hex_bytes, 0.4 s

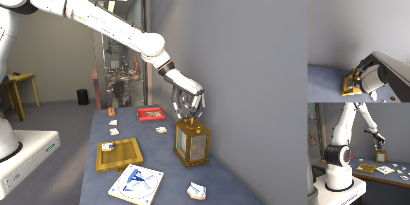R 127 242 595, -1 100 1, 98 1 -18, 13, tips 22 49 177, 34 83 178, 9 84 178, -14 60 80, -31 60 72. Base. Camera 398, 0 30 96, 100 1 0

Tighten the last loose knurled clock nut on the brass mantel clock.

80C8067FE7E181AB16FFF8008008008008008008008008008068117F4800800800800800800
